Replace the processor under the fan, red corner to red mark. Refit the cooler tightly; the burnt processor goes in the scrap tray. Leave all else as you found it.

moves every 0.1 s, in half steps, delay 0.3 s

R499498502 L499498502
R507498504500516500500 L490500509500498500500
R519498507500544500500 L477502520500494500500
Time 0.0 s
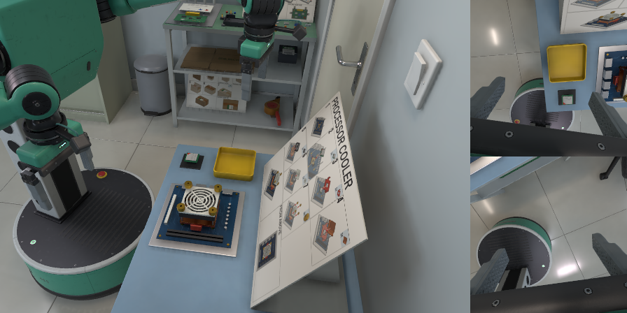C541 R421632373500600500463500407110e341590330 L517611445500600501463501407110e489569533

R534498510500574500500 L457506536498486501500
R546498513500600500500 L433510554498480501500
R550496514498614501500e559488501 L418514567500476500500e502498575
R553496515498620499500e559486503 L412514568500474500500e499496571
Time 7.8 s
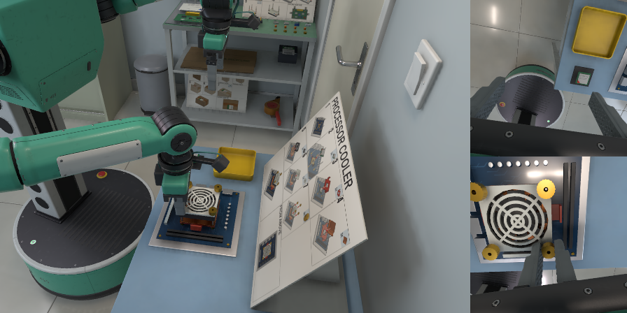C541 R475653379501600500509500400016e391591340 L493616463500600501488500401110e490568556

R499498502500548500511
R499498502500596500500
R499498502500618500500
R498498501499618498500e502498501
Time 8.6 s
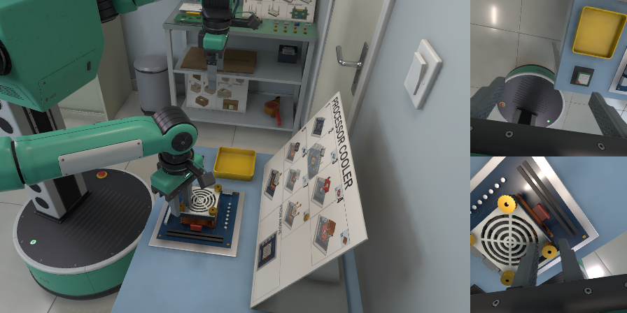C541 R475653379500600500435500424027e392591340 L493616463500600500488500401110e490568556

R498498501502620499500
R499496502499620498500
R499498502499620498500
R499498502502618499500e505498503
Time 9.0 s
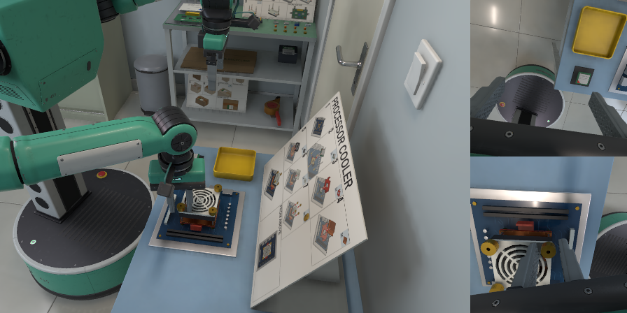C541 R475653379500600500400500500027e392590340 L493616463500600501488500401110e490568556

R498498501502620499500
R498498501499620498500
R498498501499618498500
R499498502500618500500e505498503
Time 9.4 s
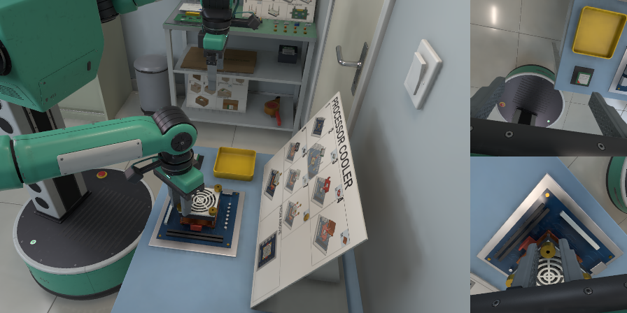C541 R475653379500600500435500576027e392590340 L493616463500600500488500401110e490568556

R499498502502620499500
R499498502499618498500
R498498501499620498500
R498498501500620500500e507494504
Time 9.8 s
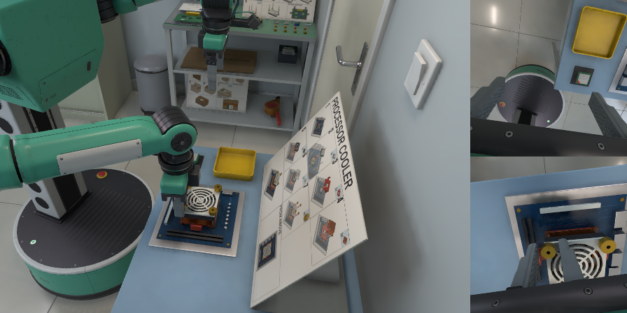C541 R475653379500600500515500599027e392589340 L493616463500600500488500401110e490568556

R498498501502620499500
R499496502499618498500
R499498502499620498500
R499498502500620500500e505498503
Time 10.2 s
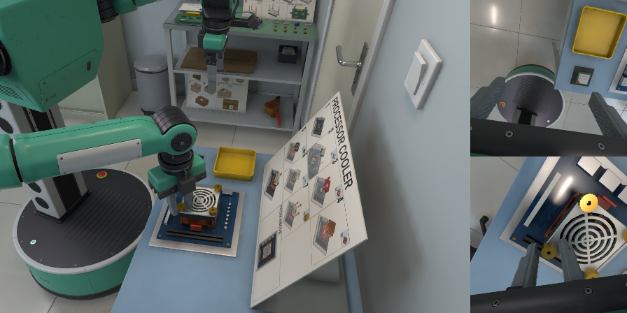C541 R475653379500600500585500553027e392589340 L493616463500600500488500401110e490568556

R498498501502618499500
R500496500501610498500
R498498501500570500500
R499498502500528500500
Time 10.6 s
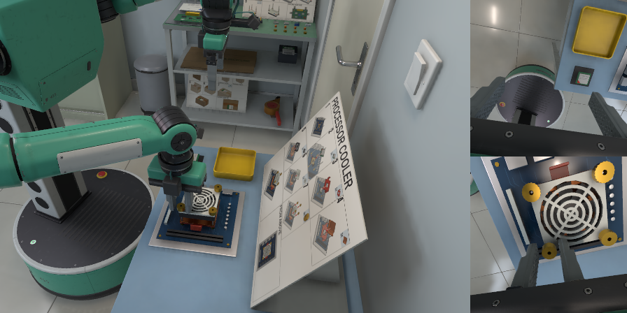C541 R475653379500600500595500470027e392588340 L493616463500600501488500401110e490568556

hold
R498498501
R498498501500492500482
R498498501500452500500
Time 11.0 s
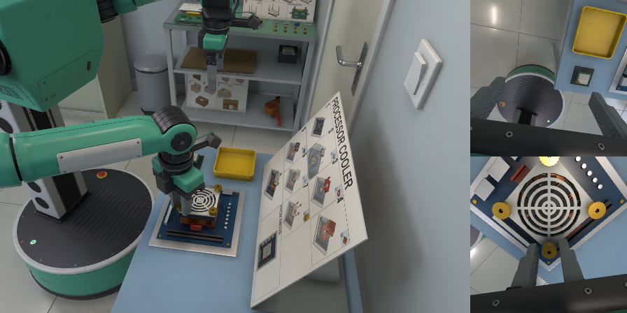C541 R475653379500600500575500433027e392588340 L493616463500600500488500401110e490568556

R499498502499408502500e507498504
R499498502499386502500
R499498502498382501500
R499498502500380500500
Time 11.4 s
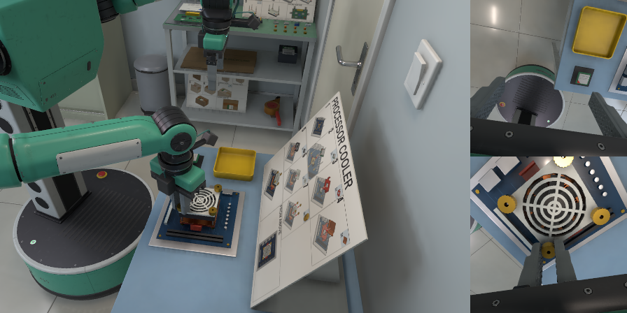C541 R475653379501600500588500452016e391589340 L493616463500600500488500401110e490568556

R499498502500380500500e502502501
R499498502498380501500
R499498502499380502500
R499498502499380502500
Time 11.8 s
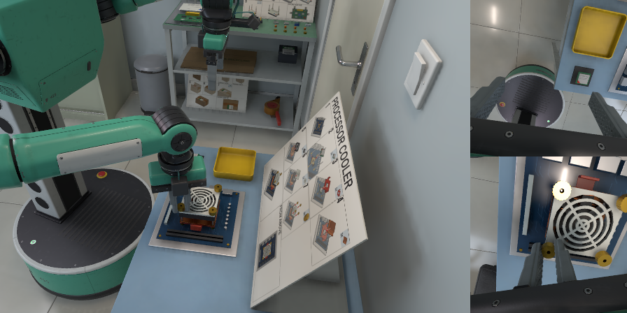C541 R475653379500600500594500534016e392589340 L493616463500600500488500401110e490568556

R499498502501380502500e505500503
R499498502500382500500
R499498502500382500500
R499498502498380501500
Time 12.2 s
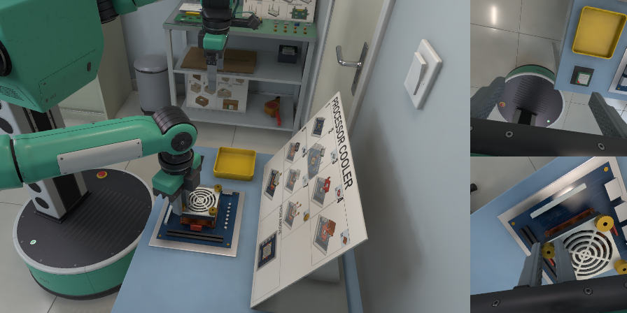C541 R475653379500600500535500594016e392589340 L493616463500600500488500401110e489568556

R499500502498378501500
R499498502498380501500e505498503
R499498502499382502500
R499500502499380502500
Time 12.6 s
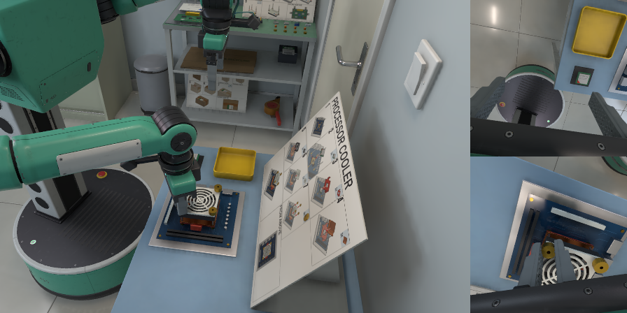C541 R475653379500600500452500588016e391590340 L493616463500600501488500401110e489569556

R499500502501380502500
R499498502500380500500
R499498502500380500500e502500501
R499498502499382502500
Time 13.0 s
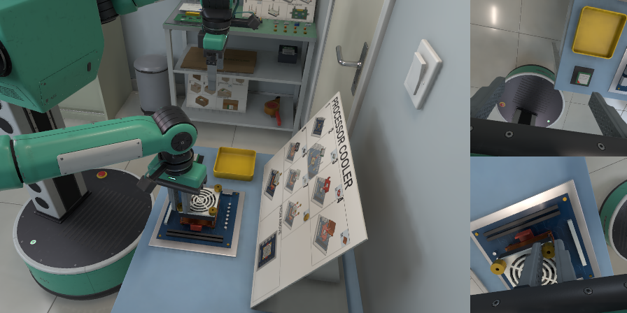C541 R475653379500600500402500521016e392590340 L493616463500600500488500401110e489568556

R499500502499382502500
R499500502499382502500
R499498502500380500500
R499498502499380502500e502500501
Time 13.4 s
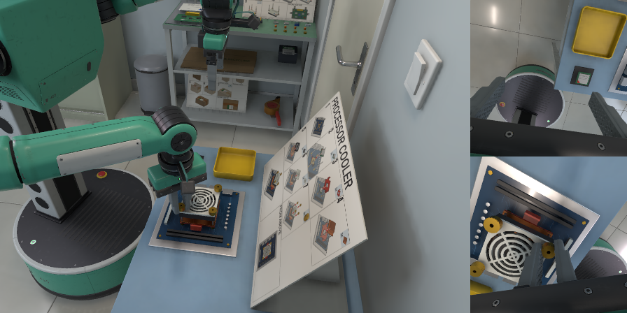C541 R475653379500600500420500440016e391590340 L493616463500600501488500401110e489568556

R499498502499388502500
R499500502498428501500
R499500502500472500500
hold
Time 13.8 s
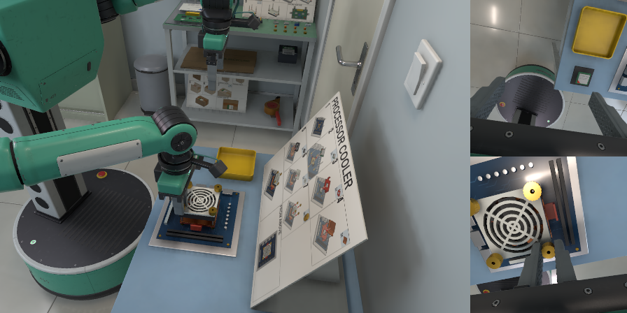C541 R475653379500600500494500400016e391591340 L493616463500600501488500401110e489568556

hold
R499500502500550500511
R499500502500598500500e505498503
R499500502500618500500
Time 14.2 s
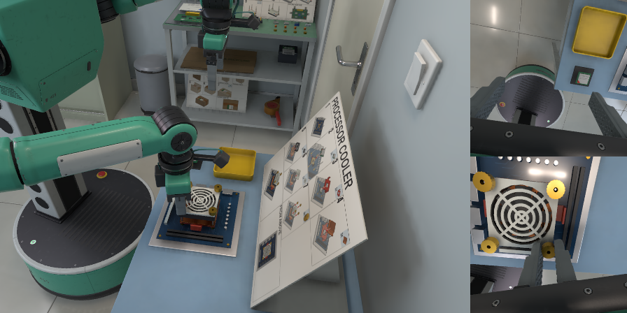C541 R475653379500600500516500401016e392591340 L493616463500600501488500401110e490568556

R499500502499620498500
R499498502501622498500
R499498502501622498500e502498501
R499498502499620498500
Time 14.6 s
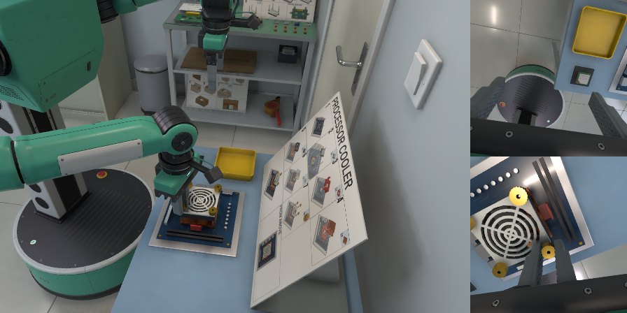C541 R475653379500600500453500412016e392590340 L493616463500600501488500401110e490568556

R499498502499620498500
R498498501502620499500
R498498501502620499500e502496501
R498498501499620498500
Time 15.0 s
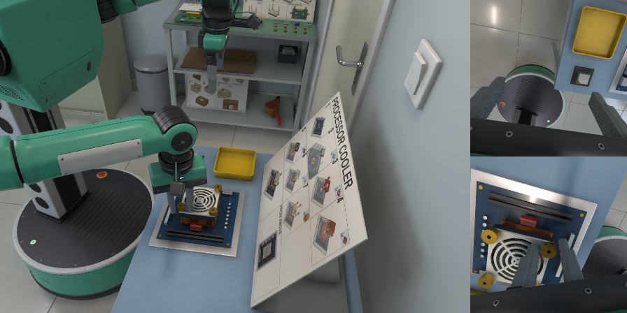C541 R475653379500600500402500478027e392590340 L493616463500600500488500401110e489568556

R499498502499620498500
R499498502499618498500
R498498501500620500500
R498498501502620499500e505496503
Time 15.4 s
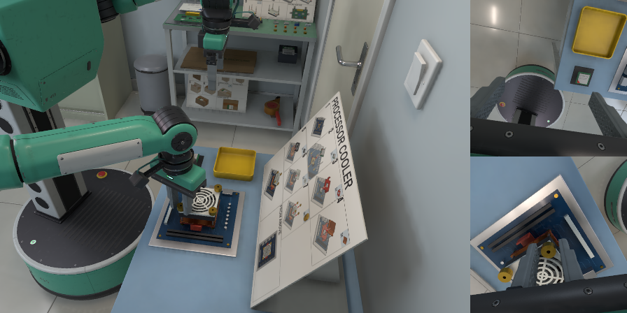C541 R475653379500600500420500560027e392589340 L493616463500600501488500401110e490568556

R498498501501620498500
R499496502499618498500
R499498502500618500500
R501498502500620500500e507496504
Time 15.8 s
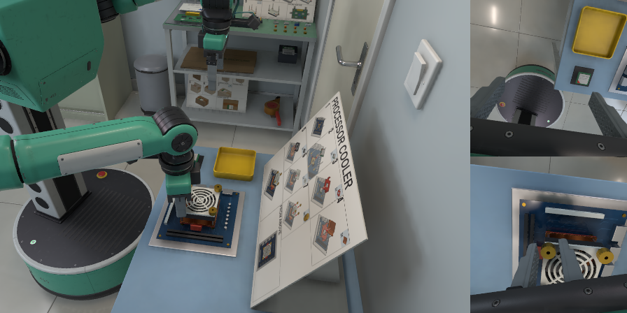C541 R475653379500600501494499600027e392590340 L493616463500600501488500401110e490568556

R498498501499620498500
R498496501499618498500
R498498501499620498500
R498498501500620500500e505498503
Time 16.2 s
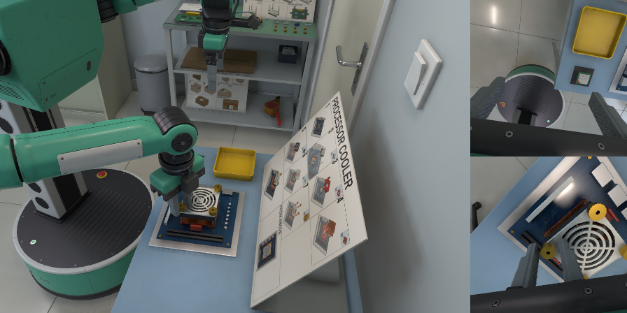C541 R475653379500600500572500570027e392589340 L493616463500600501488500401110e490568556

R499498502502620499500
R499496502501618498500
R498498501500610500500e505498503
R498498501500572500500
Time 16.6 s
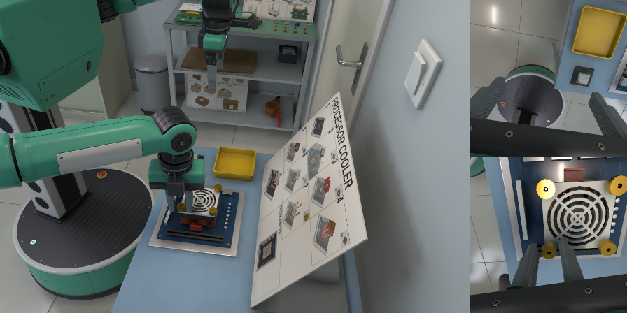C541 R475653379500600500600500491027e392588340 L493616463500600501488500401110e490568556

hold
hold
hold
R499498502500452500482
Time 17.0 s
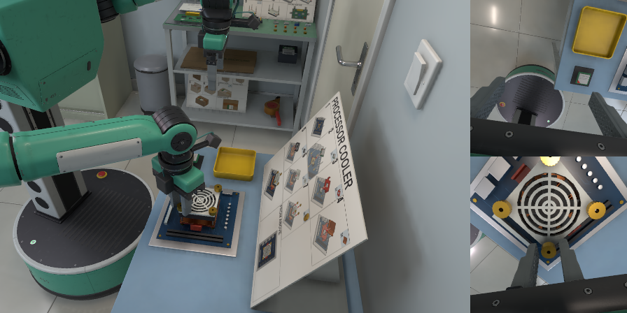C541 R475653379500600500574500433027e392588340 L493616463500600500488500401110e490568556

R499498502498404501500
R498500501498382501500
R499500502499380502500e505500503
R499500502501380502500
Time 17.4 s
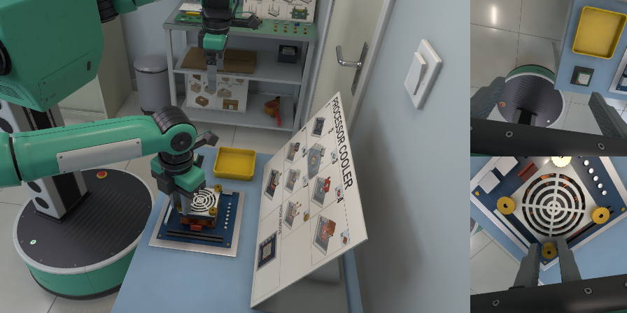C541 R475653379500600500587500451017e392588340 L493616463500600500488500401110e490568556

R499500502501380502500
R499498502498380501500
R499498502498382501500
R499498502500382500500e502500501
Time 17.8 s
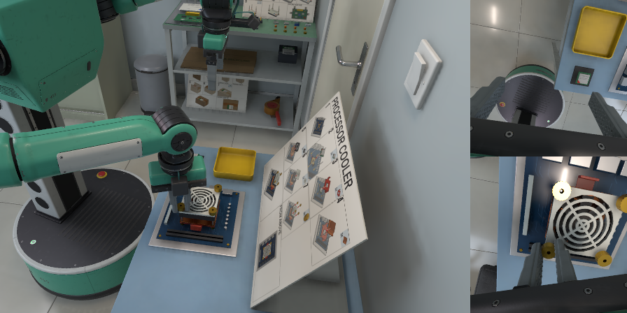C541 R475653379500600500594500534016e392588340 L493616463500600500488500401110e490568556

R499498502501382502500
R501498502499380502500
R501498502498380501500
R501498502500382500500e500502500
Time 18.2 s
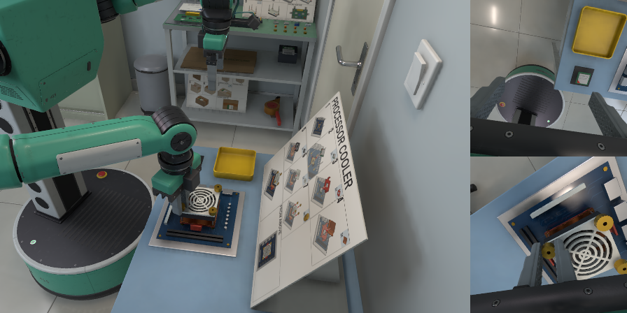C541 R475653379500600500536500593016e392589340 L493616463500600501488500401110e490568556

R501498502500380500500
R499498502500378500500
R499498504500380500500
R499498504501380502500e502500501
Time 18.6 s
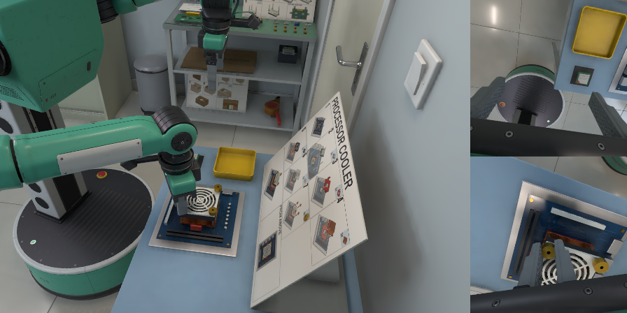C541 R475653379500600500453500588016e392590340 L493616463500600500488500401110e490568556

R499500504501380502500
R499500504500380500500
R499500502500380500500
R499500502499380502500
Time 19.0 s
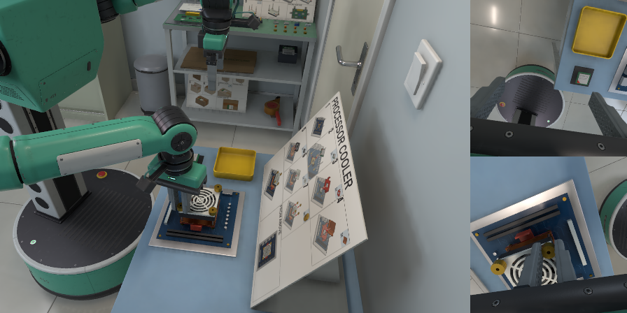C541 R475653379500600500402500521016e392590340 L493616463500600501488501401110e490568556

R499500502499380502500e507500504
R499500502499380502500
R499498502500380500500
R499498502501382502500
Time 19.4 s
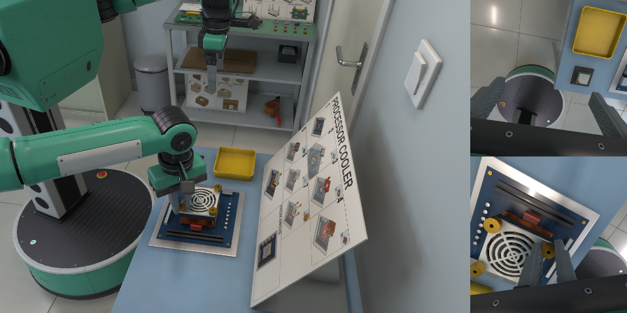C541 R475653378500600500420500440016e392591340 L493616463500600501488500401110e490568556

R499500502499390502500e502500501
R499500502498428501500
R499500502500472500500
hold
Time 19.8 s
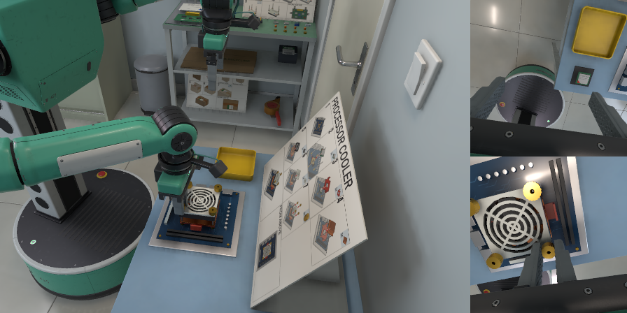C541 R475653379500600500493500400016e392591340 L493616463500600501488500401110e490568556

R499500502500500500500
R499500502500508500511
R499500502500548500500
R499498502499592498500
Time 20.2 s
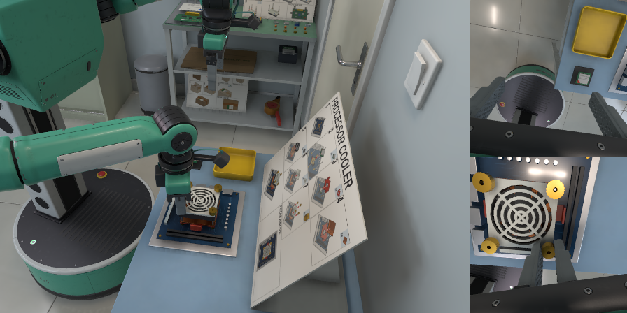C541 R475653379500600500515500401016e392591340 L493616463500600501488500401110e490568556

R498496501499614498500
R498496501499620498500e505496503
R498498501500620500500
R499498502502620499500
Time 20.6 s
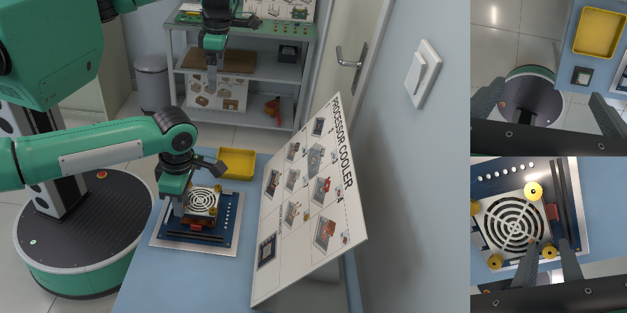C541 R475653379500600500472500404027e392591340 L493616463500600500488500401110e490568556

R499498502501620498500
R498498501499618498500e505496503
R498498501499618498500
R499496502499620498500
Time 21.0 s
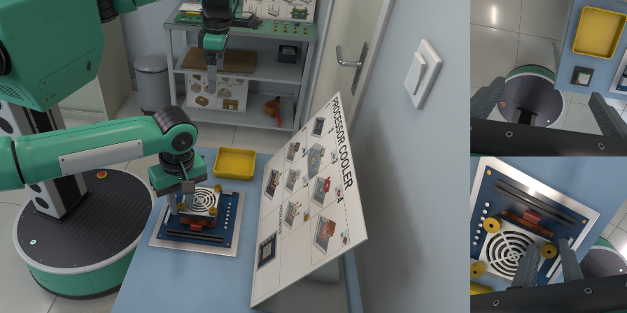C541 R475653379500600500409500459027e392591340 L493616463500600500488500401110e490568556

R499498502501620498500
R498498501502618499500e505496503
R498498501502618499500
R499498502499620498500
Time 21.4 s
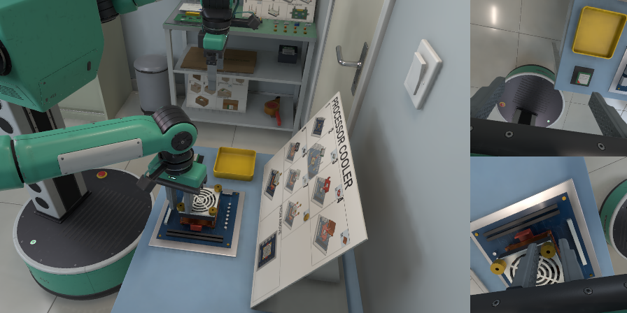C541 R475653379500600500409500542027e392590340 L493616463500600500488500401110e490568556

R499498502499620498500
R498498501500618500500
R498498501500620500500e505496503
R499498502499620498500
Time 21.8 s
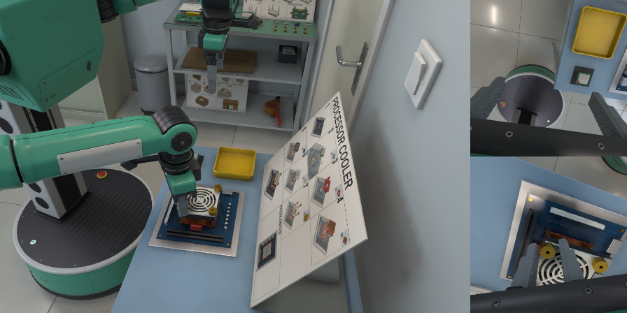C541 R475653379500600500472500596027e392589340 L493616463500600500488500401110e490568556

R499498502499618498500
R498498501499618498500
R500498500500620500500e505498503
R499498502502620499500
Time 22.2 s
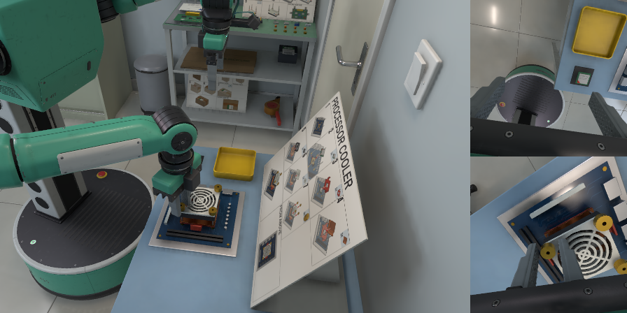C541 R475653379500600500555500584027e392589340 L493616463500600500488500401110e490568556

R499498502499620498500
R498498501499620498500e505496503
R498496501500618500500
R498496501502612499500
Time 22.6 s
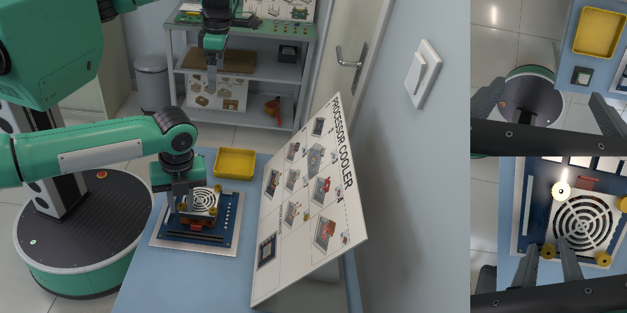C541 R475653379500600500599500513027e392589340 L493616463500600500488500401110e490568556

R499498502500572500500
hold
hold
hold
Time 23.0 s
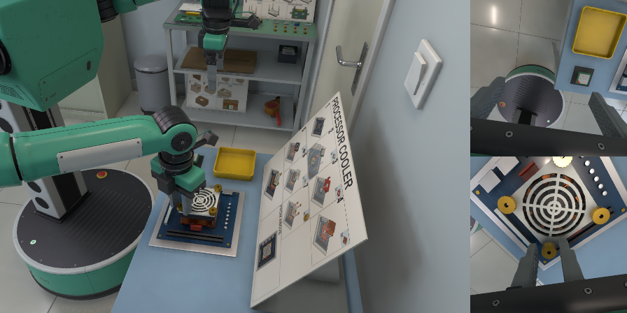C541 R475653379500600500578500437027e392588340 L493616463500600500488500401110e490568556

R498498501500452500482
R500498500500404500500e502502501
R500498500500382500500
R498498501500380500500
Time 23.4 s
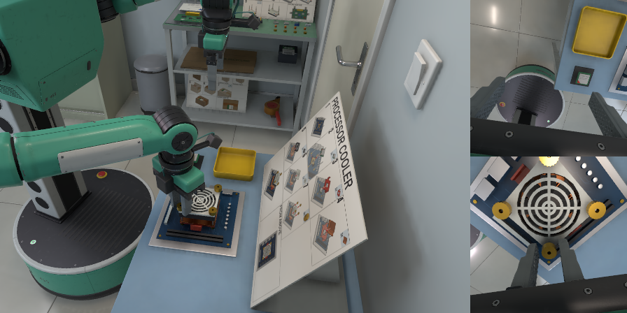C541 R475653379500600500576500436027e392588340 L493616463500600500488500401110e490568556

R498498501500382500500e505498503
R500498500498380501500
R500498500498380501500
R500498500498380501500
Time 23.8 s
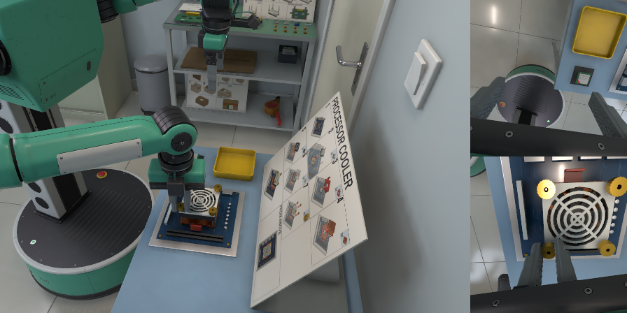C541 R475653379500600500599500513016e392589340 L493616463500600500488500401110e490568556

R501498502498382501500
R501498502498382501500
R501498502500380500500e502500501
R501498502500380500500
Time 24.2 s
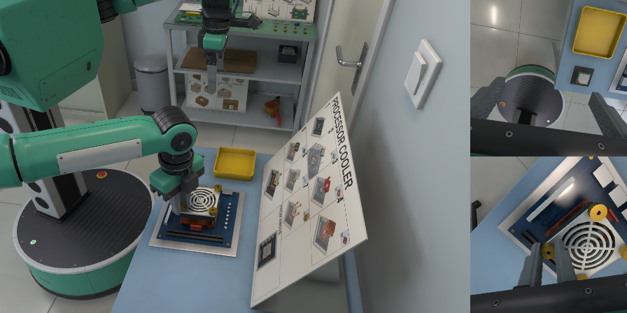C541 R475653379500600500554500584016e392589340 L493616463500600500488500401110e490568556

R501498502500382500500
R501498502498382501500
R501498502498380501500
R501498502500378500500e502500501
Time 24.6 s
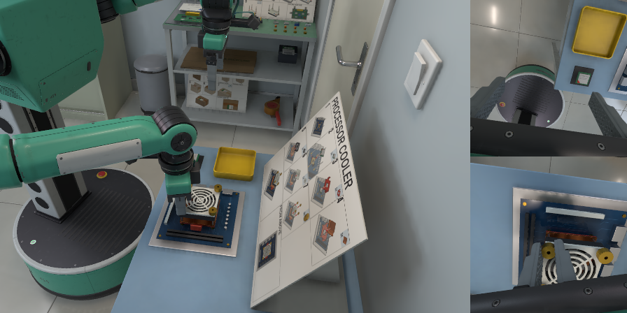C541 R475653379500600500472500596016e392589340 L493616463500600500488500401110e490568556

R499498502500380500500
R499498502500382500500
R499498502499382502500
R499498502499380502500
